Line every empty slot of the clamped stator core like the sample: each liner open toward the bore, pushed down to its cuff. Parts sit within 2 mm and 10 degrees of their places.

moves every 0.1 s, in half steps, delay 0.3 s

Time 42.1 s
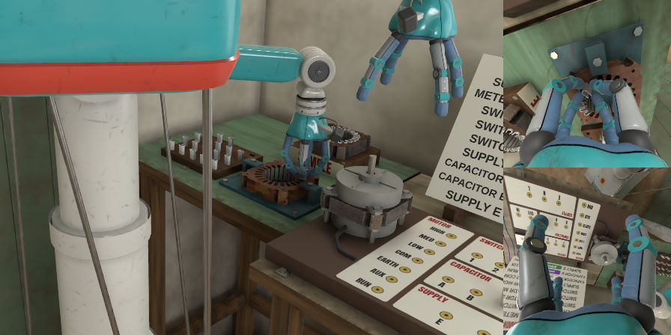C523 R558554444500600500472500596126t500427623i572500623m500572623r428500623e561489373 L534619525501600501476501403017t500514623i516500623m500484623r483500623e463555511

L500472500
L500474500
L499482499500488500500t500495500i495500500m500505500r505500500
L499492499500464500500
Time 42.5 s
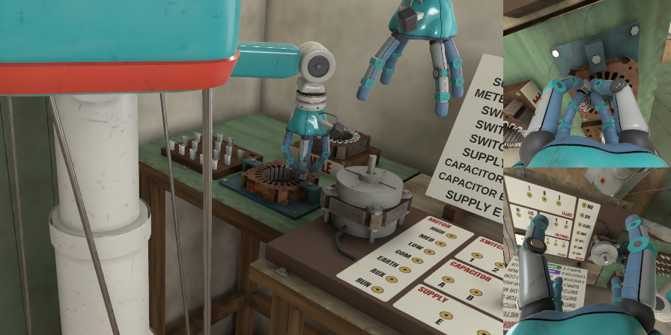C523 R558554444500600500472500596126t500427623i572500623m500572623r428500623e561489373 L534616525501600501476501403017t500515623i516500623m500485623r484500623e462555512

L499498499499440499500i494500500m500505500r505500500
L499500499500420500500t500495500i494500500m500505500r505500500
L499500499500418500500t500495500i494500500m500505500r505500500
L499500499500430500500i494500499m500505500r505500500
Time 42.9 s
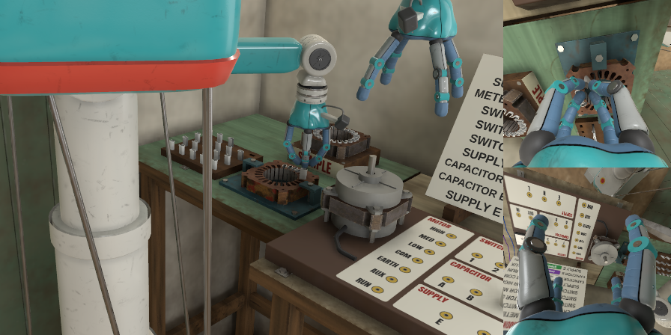C523 R558554444500600500472500596126t500427623i572500623m500572623r428500623e561489373 L534613525501600501494501400010t500511623i513500624m500488623r488500623e462555511

L499502499500452500500t500495500i494500499m500506500r506500500
L499504499500478500500t500498499i495500498m500503498r504500498
L497506500t500495497i491500496m500507496r508500496
L497510500t500494497i490500496m500508496r509500496
